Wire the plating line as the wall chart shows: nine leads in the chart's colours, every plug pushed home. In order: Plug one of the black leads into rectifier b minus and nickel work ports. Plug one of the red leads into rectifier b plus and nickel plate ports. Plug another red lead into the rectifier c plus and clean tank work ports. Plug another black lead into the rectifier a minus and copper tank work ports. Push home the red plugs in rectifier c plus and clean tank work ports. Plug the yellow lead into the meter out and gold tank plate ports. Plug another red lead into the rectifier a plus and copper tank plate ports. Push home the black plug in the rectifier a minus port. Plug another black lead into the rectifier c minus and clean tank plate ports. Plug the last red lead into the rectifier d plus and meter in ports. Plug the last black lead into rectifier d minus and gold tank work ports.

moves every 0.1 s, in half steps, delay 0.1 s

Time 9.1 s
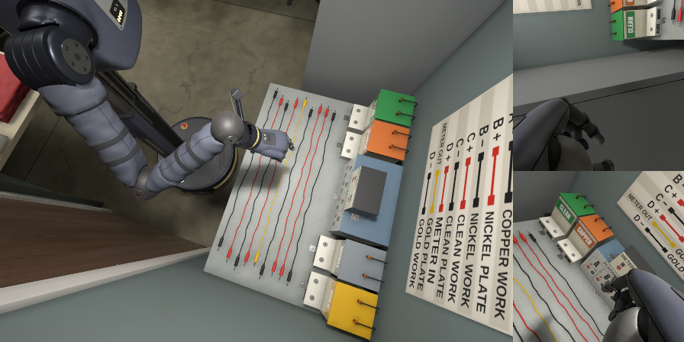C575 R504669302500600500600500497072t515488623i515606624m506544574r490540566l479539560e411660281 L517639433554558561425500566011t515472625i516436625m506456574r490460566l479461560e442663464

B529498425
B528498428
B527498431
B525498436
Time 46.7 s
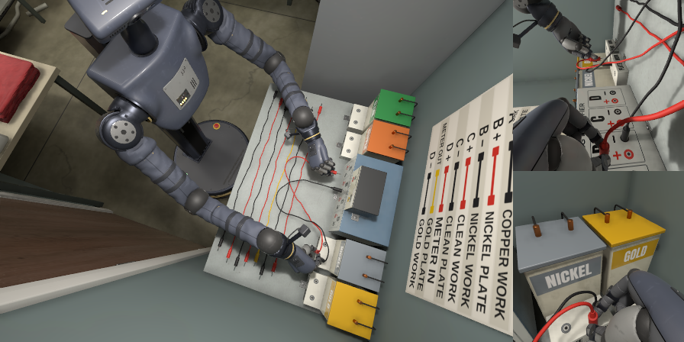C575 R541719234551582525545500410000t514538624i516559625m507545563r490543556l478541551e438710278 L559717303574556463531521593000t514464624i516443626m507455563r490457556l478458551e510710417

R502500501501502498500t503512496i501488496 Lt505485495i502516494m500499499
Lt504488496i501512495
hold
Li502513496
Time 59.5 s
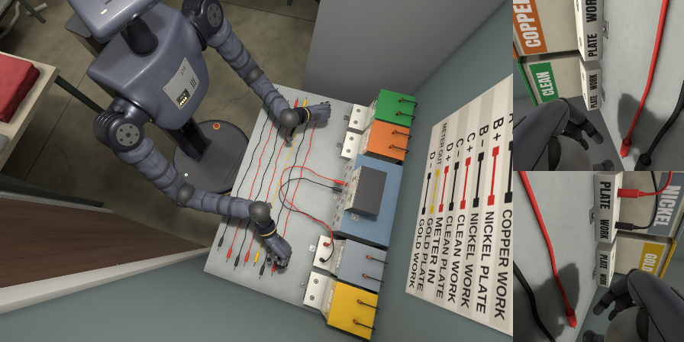C575 R506731223474559423595500468011t515528624i516565625m506544574r490540566l478539559e422723285 L558732376526559576405500533012t515472624i515434625m506457574r490460566l479461559e488726415

hold
hold
R499508497 L500508504
R497516492 L502516510503500499500
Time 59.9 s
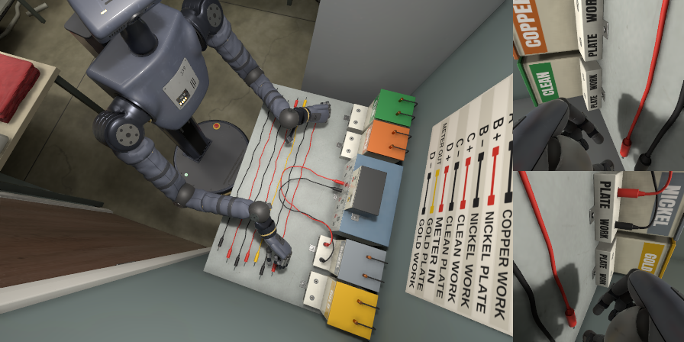C575 R506731223474559423595500468011t515528624i516565625m506544574r490540566l478539559e422723285 L558732376526559576405500533012t515472624i515434625m506457574r490460566l479461559e488726415

R495526491497502501500 L503526512
R497530492 L504532511503498499500
R500530496 L501530507
R499524497t500504500i500497500 L501522503t500496500i500503500
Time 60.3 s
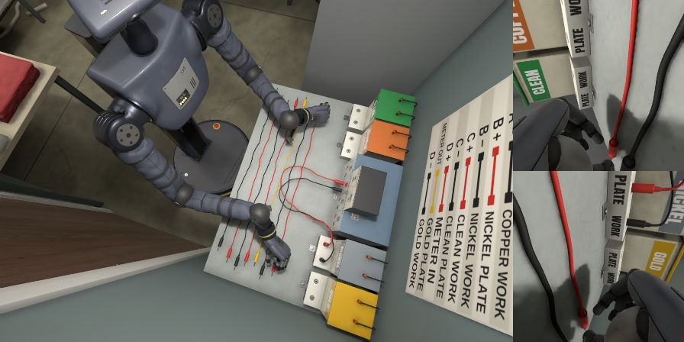C575 R506738221473557423595500468011t515528624i516565625m506544574r490540566l478539559e420723286 L559738379526557578405500532012t515472624i515434625m506457574r490460566l479461559e486727417

R498516499i500496500 L500514500t500495500i500504500
R498510499t500504500i500496500 L500510500i500504500
R500504500t500504500i500496500 Lt500496500i500505500
Rt500504500i500496500 Lt501496500i501505500
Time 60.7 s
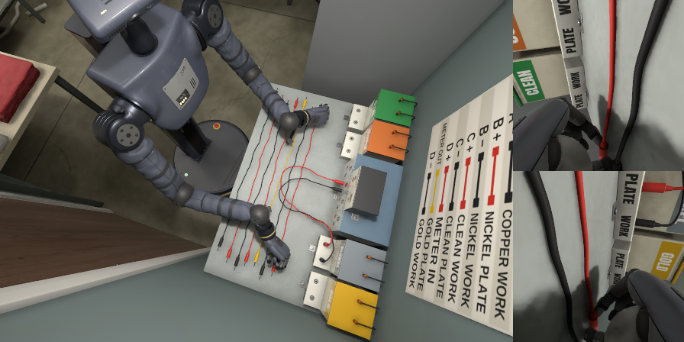C575 R506740221474557423595500468006t515532624i516562625m506544574r490540566l478539559e420724286 L559740379526557578405500532005t514468624i515438625m506457574r490460566l479461559e486727417

Rt500504500i500495500 Li501506500
Rt500502500i501494500 Lt500496500i501507500
Rt501505498i501493498m500500499r500500499 Lt500496499i501506498
Rt502516494i503483493m500500497r500500497l500500498 Lt502485495i503516494m500500498r500500497l500499498
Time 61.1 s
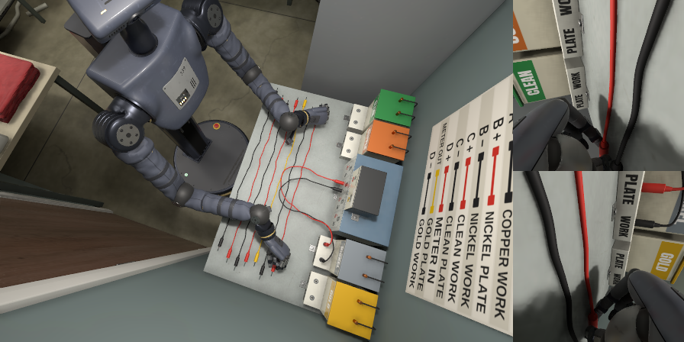C575 R506740221474557422595500468002t515534625i516559626m506544574r490540566l478539559e420724286 L559740379527557578405501532002t515465625i515441627m506457574r490460566l479461559e486727417

Rt503526489i505475488l501500497 Lt503476490i505525488m500500497l501500497
Rt503527488i505474487m500500497r500500497 Lt504473488i506528486m500500497r500500497l501500497
Ri505473487m500500497r500500497l501501498 L497502501t504473488i506529486m500500497r500500497l501500498
R499496502m500500497r500500497l501501498 L498496499m500500497l500500498
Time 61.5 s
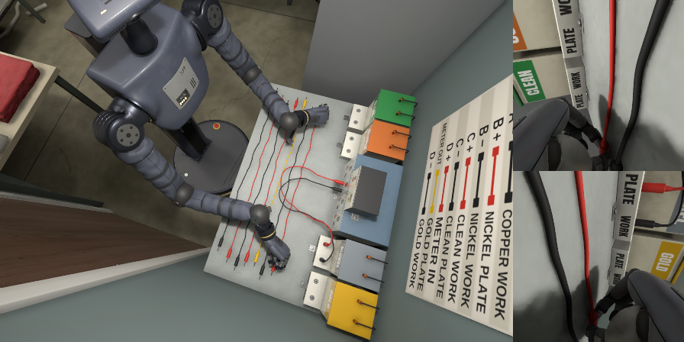C575 R506740221474557422595500468000t515537624i516558625m506544570r490540562l479540556e420724286 L559740379527557578405501532000t515463624i516442626m506456571r490460563l479461556e485727418

R500488504m500500497r500500497l500500498 L497488497m500500497r500500497l500500498
R504472511500498500500t504523491i504476489m500500497r500500497l500500498 L496472494497500501500t503476490i505525489m500500497r500500497l500500498
R505458519501494498500t503515495i502484494m500500497l500500498 L496458494494498499500t502484494i503517493m500500497l500499498e514494493
R503450532501488498500t503512496i502488495m500500497r500501497l500501498 L495450498487494499500t501488496i502514495m500500497r500499497l500499498
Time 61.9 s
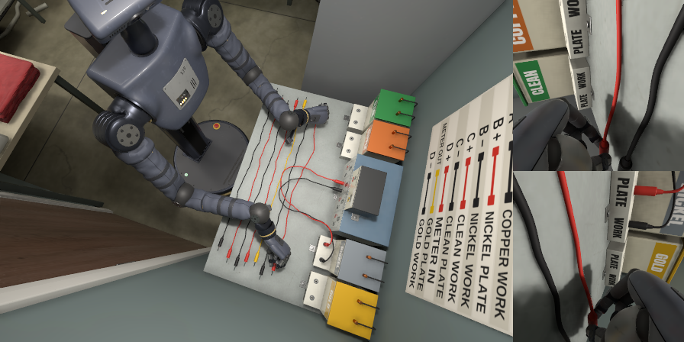C575 R506735223476558422595500470000t515536624i516558625m506544567r490540559l479540553e420724286 L558735378526559577405501531000t515463624i516442626m507456567r491460559l479460553e487727416

R503450543501482498500m500500497l500501498 L496448500481492498500m500500497l500499498
R504450550502476496500m500500497 L494448504474490500500m500500497
R505452554502472496500m500501498r500501499l500501499 L492448508470488498500t502487496m500499498r499499499l500499499
R505454559502470496500 L492448509470488498500
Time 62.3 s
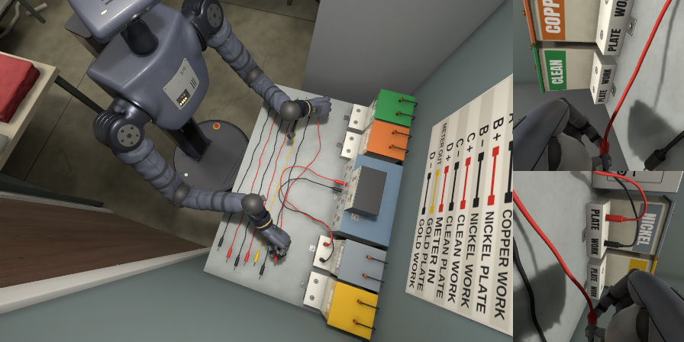C575 R508724234490559420599498486000t515536624i517558625m506545563r490541557l478541551e416725285 L557724378521572566403507524000t515464624i516442626m507456564r490459557l479459551e488726414

R505454559502470496500 L492450509470488498500
R506454557503470497500t502515495i501484494r499502499 L494452508470488498500m500500499r500499499
R505454554503470497500t502517494i502481493 L494452508469488497500
R505454554502470495500t502515495i502484494 L492452509469488497500
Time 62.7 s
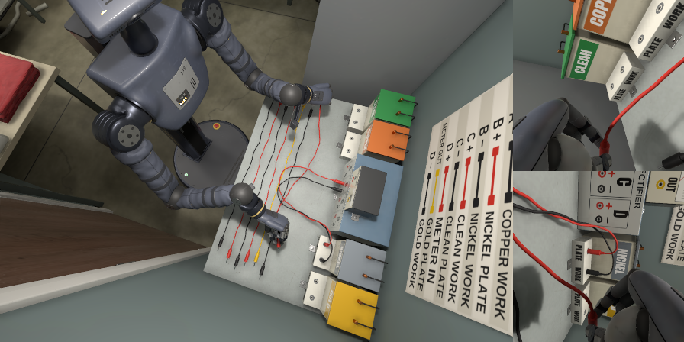C575 R510714246510560421599495509001t515536624i516558625m506545563r490543556l478542551e413724283 L555714379518585550402513513001t515464624i516442626m507455563r490458556l478459551e488726410

R504454556502470495500t502513496i502487495 L492450509470488498500
R504456556502470496500t502512496 L492452509470488498500e514490478
R506456555502470496500i502488496 L493452510470488498500e512488477
R506456555503468497500t503516495i503485495 L495454511470488498500e502490460
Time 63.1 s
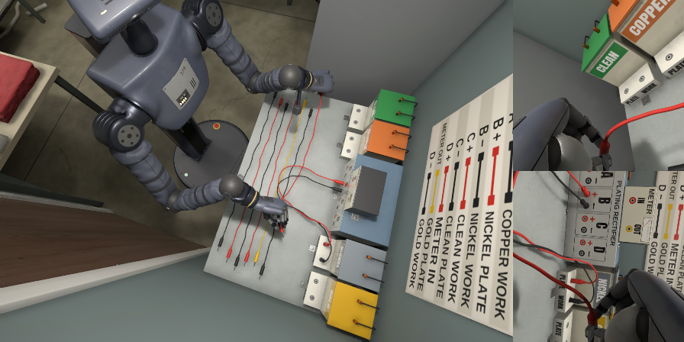C575 R511705257528560425595492529001t515536624i516558625m506545563r490543556l478542551e412723280 L553705381516593533401516502001t515464624i516442626m507455563r490458556l478459551e490724406

R510458552503468497500t502513496i502488496 L497458507470488500500e493490447
R517472547502470495500t502514496i502486495 L505472504468488499500e494492454
R529486539502468495500t502512496i502487495 L519488502469486497500e495494472
R543508532502466495500i502487495 L537510496469486497500e500500500
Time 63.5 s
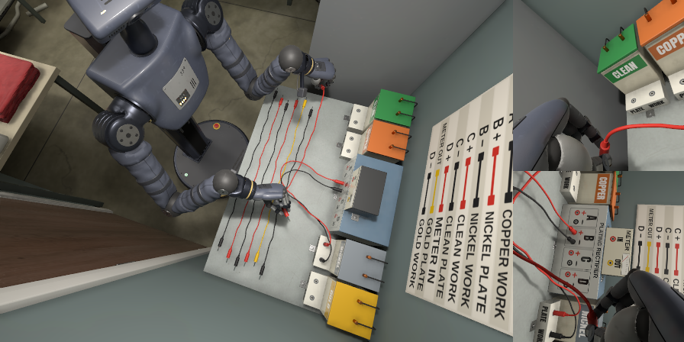C575 R516698270548560437584488553001t515536624i516558626m506545563r490543556l478542551e414720276 L554698381515599508402516487001t515464624i516442626m507455563r490458556l478459551e489722396

R555522524502466495500t502513496i502486495 L552526492466486498500e498504510
R561532520504466495500t502516494i502483493 L559538491464486497500t502485495i503515495l500499500e492508509
R564536517503466497500t503519493i504481492 L560540487465486496500t502482493i503517493e493510521
R564538517502464496500t503522491i504478491 L560542487465486496500t503479492i504520492e500510535
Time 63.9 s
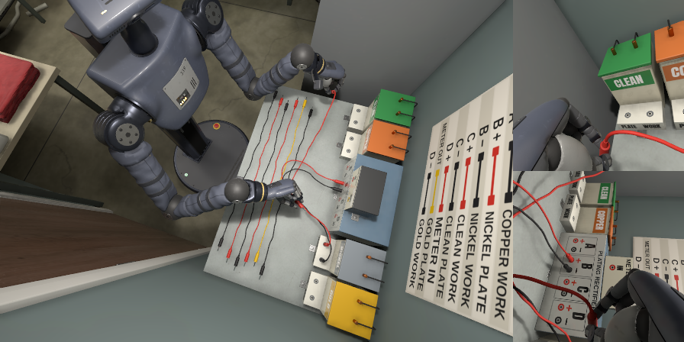C575 R529704275564560452568485572000t516536624i517558625m506545563r490543556l478542551e416717273 L567705378517597484404513473000t515464624i516442626m507455563r490457556l478458551e489723398

R564538517502464495500t503524490i503476489 L560542487464488497500t503477490i504523490e504508541
R564538517502466495500t504527488i501473486 L560544487464488497500t503475489i503525488e505506544
R565538515502466495500t506526488 L559544489467486496500t504473488i502528486e505504544
R559534515502468495500i503473487 L555540489469486497500t506473488e504504537
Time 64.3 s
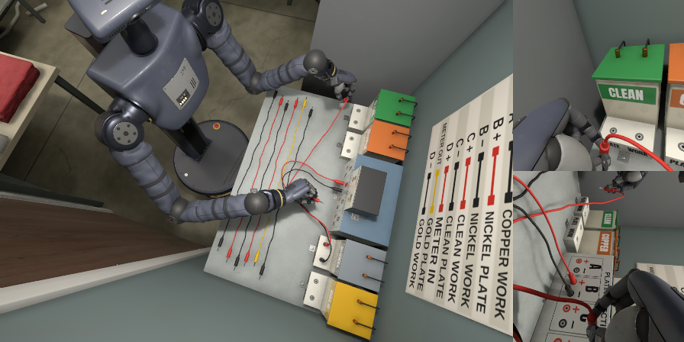C575 R544712280577558472546482587000t514537624i518558625m506545563r490543556l478542551e423712270 L580714374521590462408506462000t514463624i517442626m507455562r490457556l478458551e490724407

R549528513502474495500 L546534490473490497500e503502528
R535518511502480496500t506523490i503477489 L531524494479494497500e502502520
R521510507501488498500t505515495i502484494 L519514497487496499500e502500516
R509504504t504511497i501488496 L507506499t505476490i504524489e502500510
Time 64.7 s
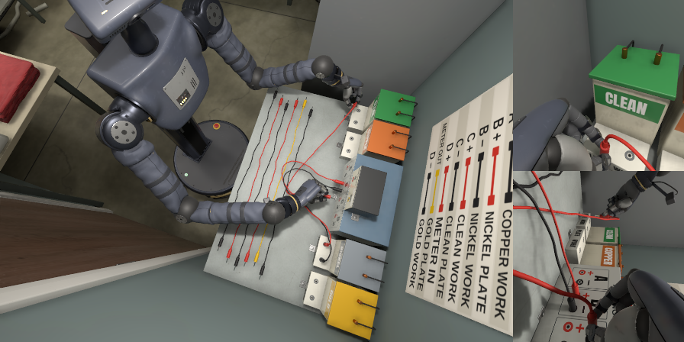C575 R552717283581556484532479592000t516537624i516558625m506545563r490543556l478542551e431709271 L588719372525583449410500456000t514463624i517442626m507455562r490457556l478458551e491724412

R502500501500498500500 L501502498498498499500t504484494i502516494r500499499e500500504
R498500499 Lt504487496i502513496e500502500
Rt501513496 L500498500
hold
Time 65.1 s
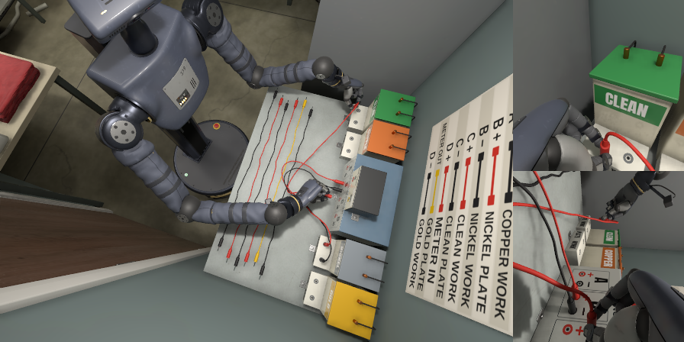C575 R552717283582556485531479593001t517536624i516558626m506545563r490543556l478542551e431709271 L588719372526582449411500455001t516464624i516442626m507455562r490457556l478458551e491725412

hold
hold
R502506501 L502502495
R504516502500498500500 L506504485e507496510
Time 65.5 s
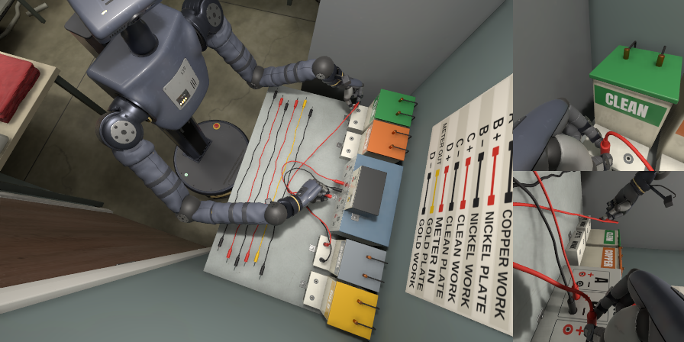C575 R553717283582556485531479593001t517536624i516558626m506545563r490543556l478542551e431709271 L588719372526582449411500455001t516464624i516442626m507455562r490457556l478458551e491725412

R509530504500494500500 L512508473499502497500e514492517
R514540504501492498500 L517510466500502496500e517490516
R516540503501492498500t500512496 L517514466e517490512
R515534500498494499500 L515514471499500497500e512494503
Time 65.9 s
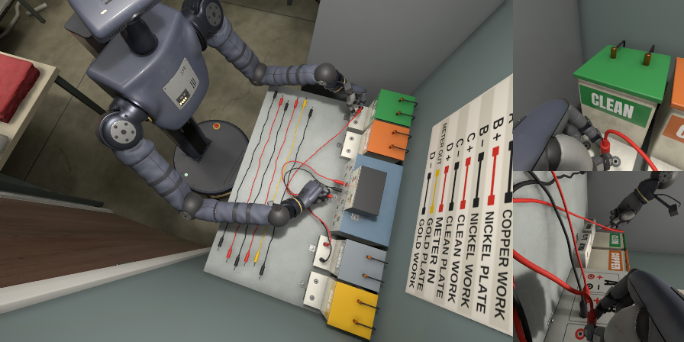C575 R555725283583555489526479594001t517536624i516558626m506545563r490543556l478542551e434710274 L591721365527581449410502456000t517464624i516442626m507455562r490457556l478458551e495722415

R513518499498496499500 L508512482t501487496i502514495e503498497
R509508500 L503510493
R504500500
hold
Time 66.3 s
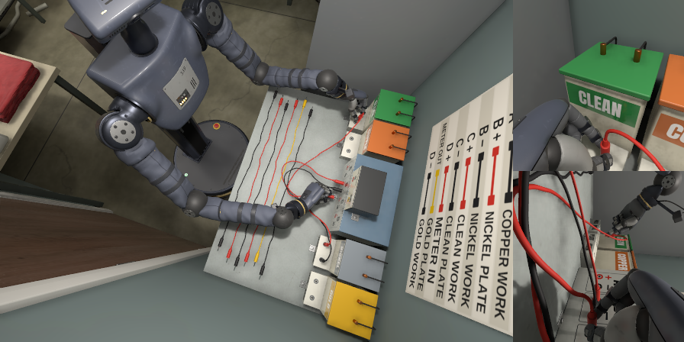C575 R557728283583555490525479595001t516536624i516558626m506545563r490543556l478542551e436710276 L593724363527581448410502456001t516464625i516442626m507455562r490457556l478458551e495722415

L498500499
hold
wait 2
R500500500 L500502500
R503500499 L502504501501498498500
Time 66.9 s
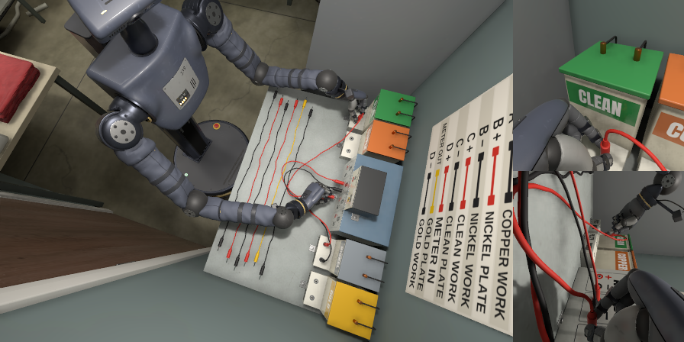C575 R558727283583555490525479595001t516536624i516558626m506545563r490543556l478542551e436710276 L593724362527581448410502456001t516464625i516442626m507455562r490457556l478458551e495722414

R505500498 L502506501
R508498497500502500500 L500510500
R508500497 L499510502t500486495
R505500498t499512495i502487495 L499506502
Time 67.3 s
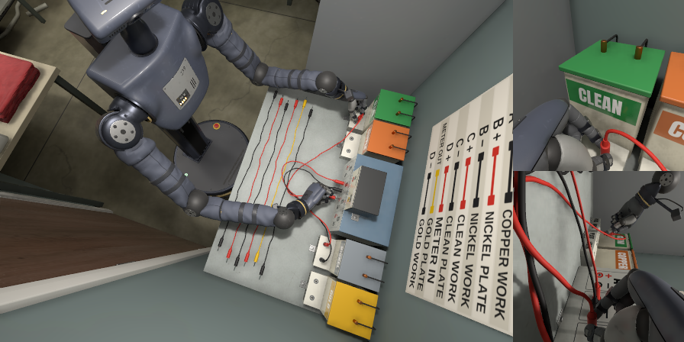C575 R559727283583555490525479594001t516536624i516558626m506545563r490543556l478542551e438709276 L593726362528581449411503455001t516464625i516442626m507455562r490457556l478458551e494723415

L500502500
R502500501 L500502500
hold
hold
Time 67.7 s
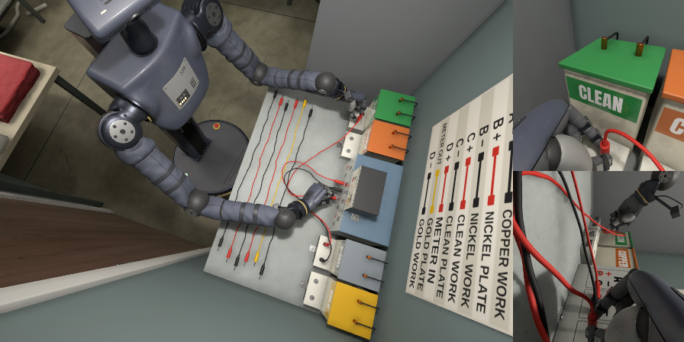C575 R559728283583555490526479594001t515535624i516558625m506545563r490543556l478542551e438709276 L593726363529581449411503455000t516464624i516442626m507455562r490457556l478458551e494723415

hold
hold
Rt502513496i502488496
R503500499 L500504500
R505500498 L500508500
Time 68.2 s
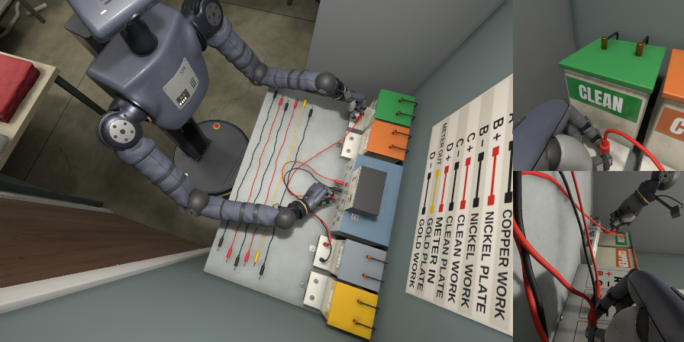C575 R559728283583555490526479594001t515535624i516558625m506545563r490543556l478542551e438709276 L593726363529581449411503455000t516464624i516442626m507455562r490457556l478458551e494723415

R510498498 L500512500t500485495i502515494
R515500496t501514496i502486495 L500520500t501483494i503518493
R518500495t501517494i503483493 L503526499t501480492i504521491
R518500493t501519493i503481492 L503526499t501477491i504523490
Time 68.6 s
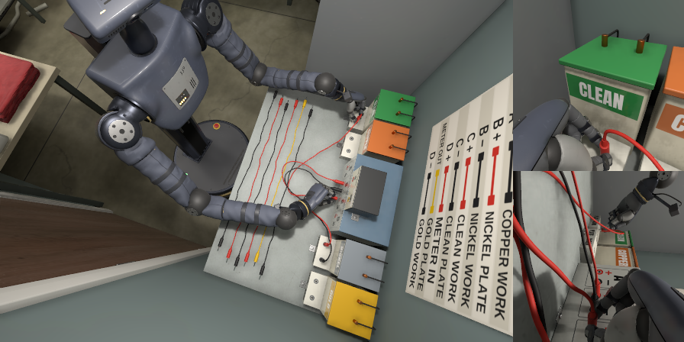C575 R561727282583555490525479594001t516536624i516558625m506545563r490543556l478542551e441707277 L593728363529581448411504455000t516464624i516442626m507455562r490457556l478458551e493723415

R518500495t501522491i504478490 L500526500t501475489i504525488
Rt501524490i504476489 Lt501473488i502528486
R513502495t500514495i502486495 L503520499t500485495i501516494
R508502497t500501500i499498500 L503512499t500499500i502503500
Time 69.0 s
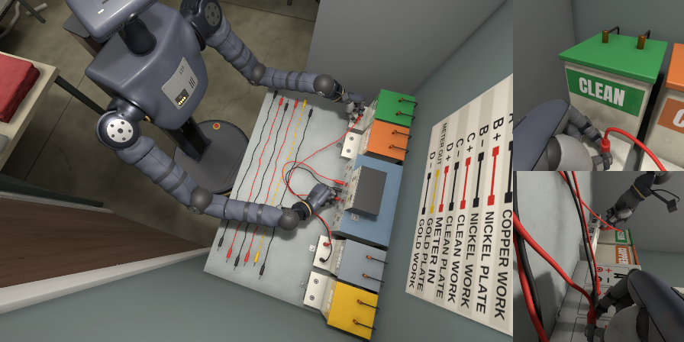C575 R562727282583555490525479594000t516536624i518558625m506545563r490543556l478542551e442706277 L593729363530580448411504455000t517463624i516442626m507455562r490457556l478458551e492724415

R503500499t500498500i498501500 L503504499t500501500i502499500
R500502500t500497500i500502499 L503500499t500502500i501498500
R492504503500502500500 L501490498501500503500t500503500i501496500
R474502508502506501500 L501470498501500503500i501497500
